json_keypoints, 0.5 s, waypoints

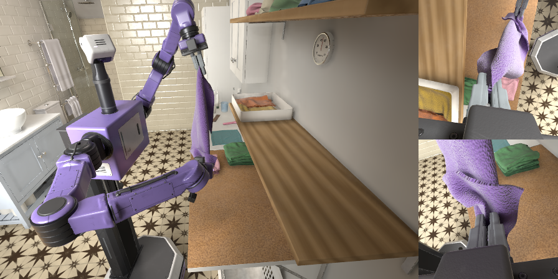R 474 -147 1165, -1 88 -47, 100 1 0, 7. L 462 1 1491, 28 -12 -95, -96 -9 -27, 7. Base. Camera 597 -817 1647, -12 87 -47, 99 12 -3
{"right": {"points": [475.7, -252.8, 1221.3, 461.1, -146.9, 1165.2, 487.6, -146.6, 1165.2]}, "left": {"points": [428.1, 15.8, 1604.9, 448.8, 0.3, 1487.0, 474.8, 2.6, 1494.3]}, "base": [0.0, 0.0, 0.000]}

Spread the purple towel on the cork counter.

{"right": {"points": [475.8, -252.4, 1221.4, 441.4, -146.8, 1165.3, 507.5, -146.1, 1165.0]}, "left": {"points": [427.8, 16.1, 1605.3, 450.1, 0.6, 1487.8, 473.3, 2.7, 1494.4]}, "base": [0.1, 0.0, 0.000]}
